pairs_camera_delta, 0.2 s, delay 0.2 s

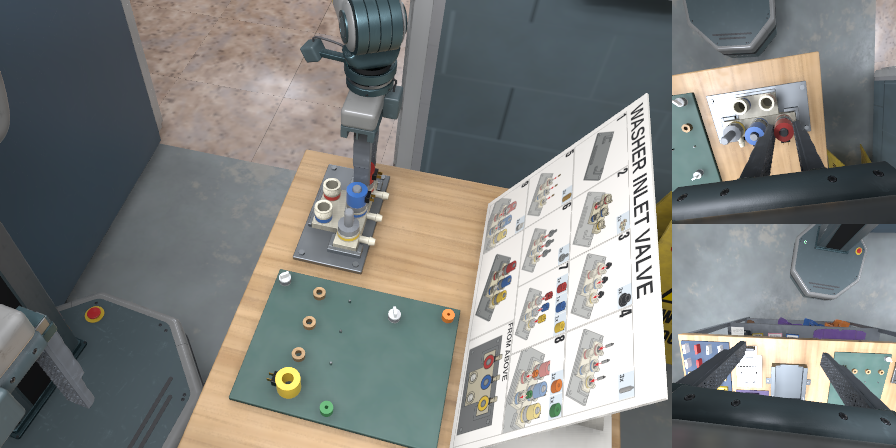R -258 204 526, 0 63 78, 36 -72 59, 128. L 45 -86 978, 0 63 78, 27 -75 61, 31. Camera 776, 0 -63 -78

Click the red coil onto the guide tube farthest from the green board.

R: position x=+0 y=+0 z=+0 rotation rx=+0.1 ry=+0.0 rz=+0.0 | L: position x=+0 y=+5 z=+5 rotation rx=+0.0 ry=-0.1 rz=+0.1 grip=-30
